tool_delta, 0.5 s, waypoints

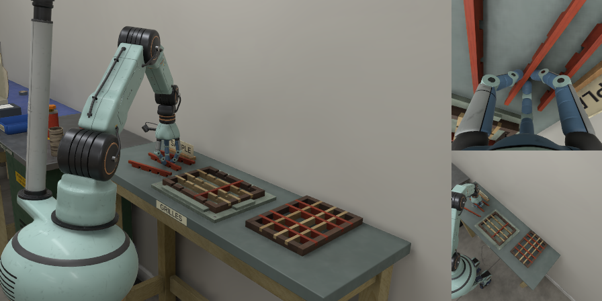R -200 611 1668, 0 100 1, 74 0 68, 14, tips 0 -15 147, 13 8 147, -12 8 148. Base. Camera 633, 1 32 95, 100 -3 0

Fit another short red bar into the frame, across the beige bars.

R500500500500500500494t500499499i493495500m500499499 B500500500
